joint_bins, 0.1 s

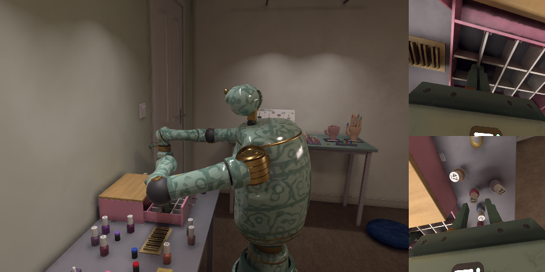R joints 85 42 -71 87 118 -119 -97, 568 -259 110, 1 0 -100, 0 -100 0, 38. L joints 87 20 -90 101 109 -107 -64, 457 37 48, 0 0 -100, 1 -100 0, 3. Torso joints 251. Base. Camera 97 1113 661, 17 -96 -23, -98 -18 1

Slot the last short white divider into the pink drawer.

128 128 128 128 128 128 128 88 128 128 128 128 128 128 128 0 128 128 128 128
